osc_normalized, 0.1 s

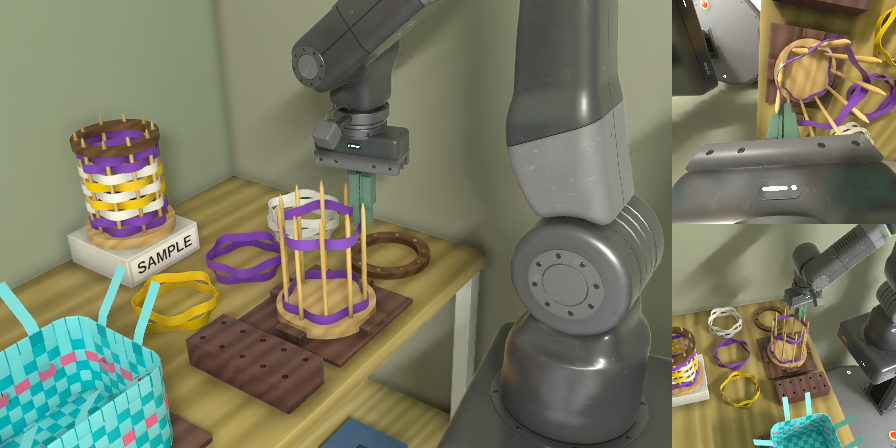R 358 -113 154, 0 0 -100, 100 6 0, 0. Camera -23 680 613, 41 -78 -47, -89 -45 -4

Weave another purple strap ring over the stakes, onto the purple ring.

[-0.002, 0.001, -0.077, 0.000, 0.000, 0.000, 1.00]
